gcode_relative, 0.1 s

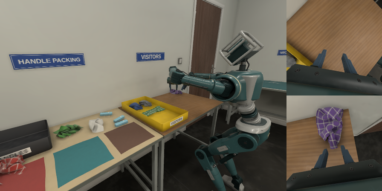R 676 -234 856, 44 3 -90, 6 -100 -1, 42. L 520 155 960, 18 -33 -93, -87 -49 0, 50. Base. Camera -278 1157 1287, 75 -58 -30, -62 -79 -2

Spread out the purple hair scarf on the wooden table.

T1 G91 G1 X0.2 Y0.8 Z-8.2
